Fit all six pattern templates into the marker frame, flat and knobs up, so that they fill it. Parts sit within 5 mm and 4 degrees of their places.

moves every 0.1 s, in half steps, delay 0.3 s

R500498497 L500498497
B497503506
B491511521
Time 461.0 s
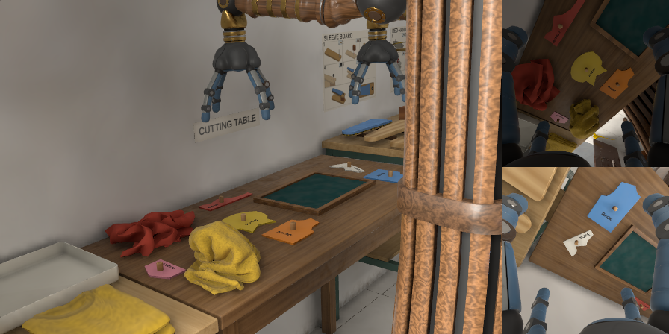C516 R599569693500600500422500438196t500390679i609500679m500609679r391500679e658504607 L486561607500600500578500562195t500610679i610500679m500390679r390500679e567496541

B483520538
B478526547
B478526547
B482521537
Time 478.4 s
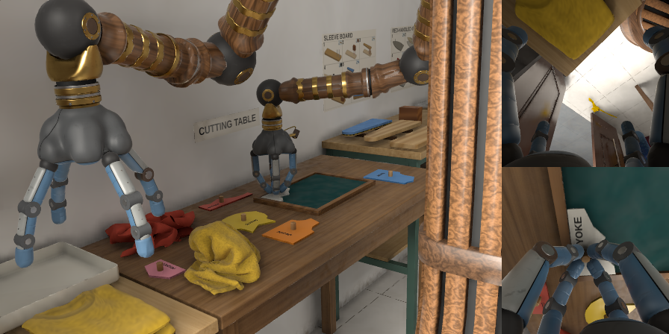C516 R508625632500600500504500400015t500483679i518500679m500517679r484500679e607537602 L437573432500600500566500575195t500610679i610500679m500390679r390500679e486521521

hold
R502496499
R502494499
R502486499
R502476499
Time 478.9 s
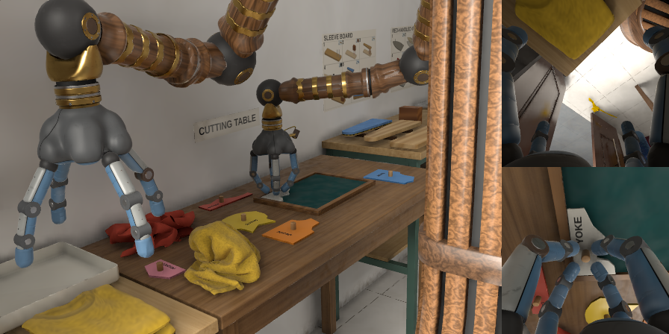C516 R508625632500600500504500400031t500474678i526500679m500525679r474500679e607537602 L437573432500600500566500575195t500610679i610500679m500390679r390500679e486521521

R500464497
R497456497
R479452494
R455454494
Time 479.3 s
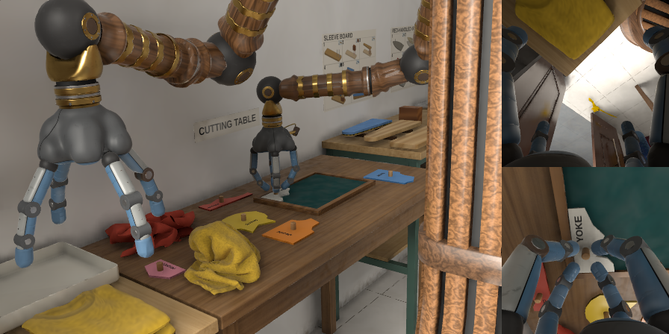C516 R508622633500600500503500400032t500474678i526500679m500525679r474500679e608537603 L437573432500600500566500575195t500610679i610500679m500390679r390500679e486521521

R427468491499498498500
R405484487
R396490483500496500500
R398490485
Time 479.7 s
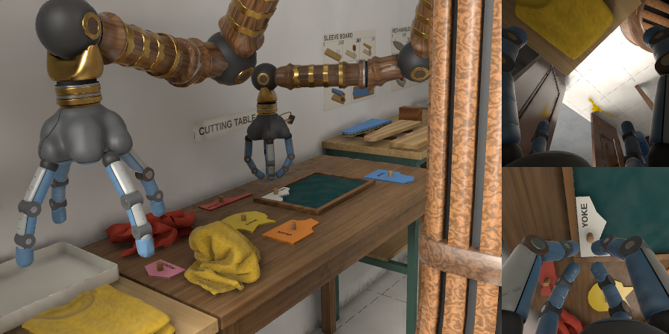C516 R503612632500600500503500400032t500474678i526500679m500525679r474500679e604534606 L437573432500600500566500575195t500610679i610500679m500390679r390500679e486521521

R410490487
R427490489
R447492493503498503500
R466496495
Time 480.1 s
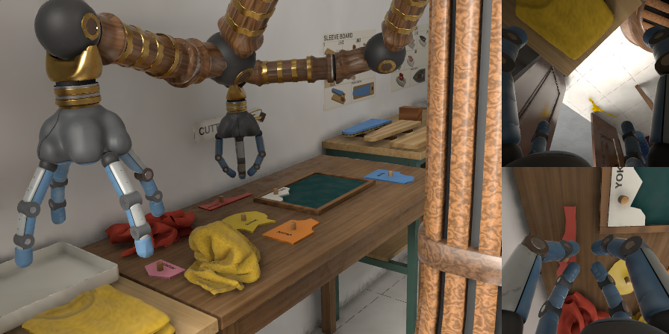C516 R484610629501600499506499400032t500474678i526500679m500525679r474500679e583528611 L436573432500600500566500575195t500610679i610500679m500390679r390500679e486521521

R485498497
R497498500
hold
hold
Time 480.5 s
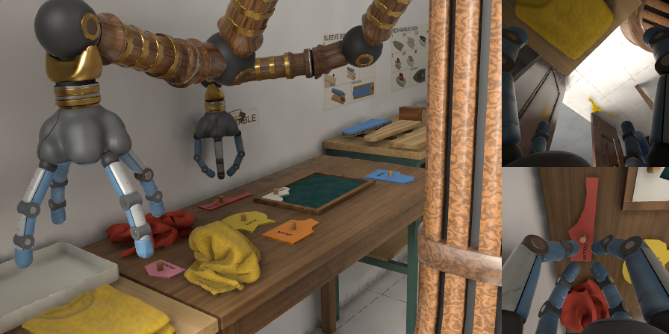C516 R468608627501600500507500400032t500474678i526500679m500525679r474500679e570523611 L437573432500600500566500575195t500610679i610500679m500390679r390500679e486521521

hold
hold
R502518499e492496499
R503538497e488500495
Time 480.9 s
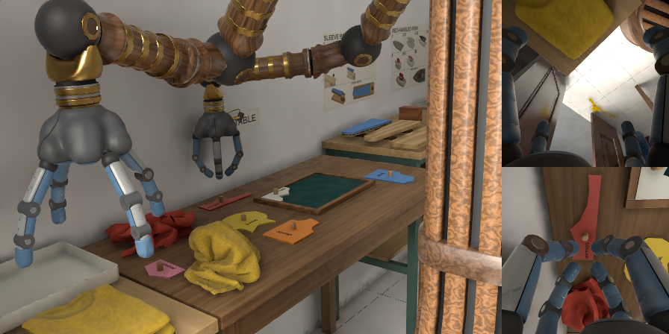C516 R467608627500600500507500400032t500474678i526500679m500525679r474500679e570523611 L437573432500600500566500575195t500610679i610500679m500390679r390500679e486521521

R504550499
R503556500
R502552499
R502542499
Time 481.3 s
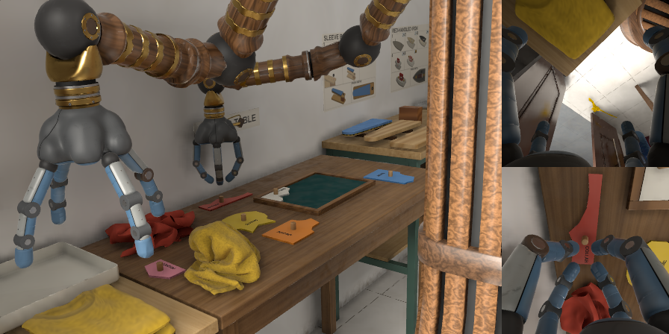C516 R467614627500600500507500400032t500474678i526500679m500525679r474500679e569523610 L437573432500600500566500575195t500610679i610500679m500390679r390500679e486521521

R503528500
R503516500
R502506499
hold
